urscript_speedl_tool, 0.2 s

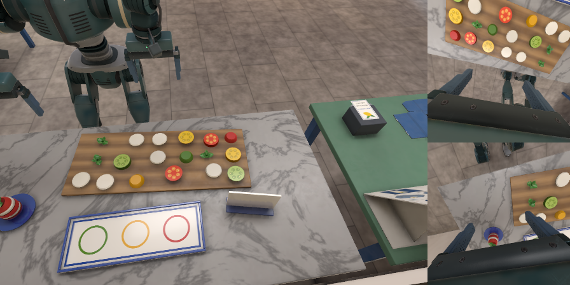R -543 498 444, 0 100 0, 99 0 13, 110. L -152 437 542, 0 100 0, -99 0 -13, 110. Base. Camera 1585, 2 82 58, 100 -3 0

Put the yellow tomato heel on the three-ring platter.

speedl(in_tool([0.000, 0.000, 0.000, 0.00, 0.00, 0.00]), a=5) # right
rq_move(0) # right
speedl(in_tool([0.000, 0.000, 0.000, 0.00, 0.00, 0.00]), a=5) # left
rq_move(0) # left
set_base([0.021, 0.091, -0.02])
